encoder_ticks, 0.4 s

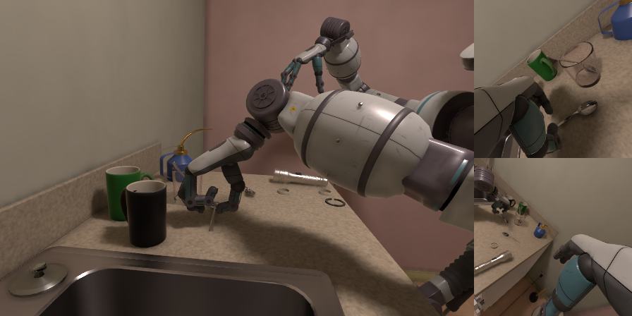R joints 62 100 17 122 101 -89 35, 509 -435 312, 0 0 -100, 100 0 0, 119, tips 21 -14 152, 30 130 154, 6 130 155. L joints 117 23 -70 84 50 -83 44, 920 10 26, 1 9 -100, -99 17 1, 10, tips 24 -37 133, 26 -80 135, 9 -55 93. Torso joints 284. Camera 989 509 262, -23 -95 -22, -97 23 4
2749,3190,2240,3441,3203,1036,2445,119,21,-14,152,30,130,154,6,130,155,3375,2315,1253,3001,2616,1109,2544,10,24,-37,133,26,-80,135,9,-55,93,284

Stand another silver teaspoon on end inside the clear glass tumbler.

2749,3190,2240,3441,3203,1036,2444,119,21,-14,152,30,130,154,6,130,155,3343,2340,1279,3016,2637,1148,2548,11,24,-37,133,26,-80,135,9,-55,93,285
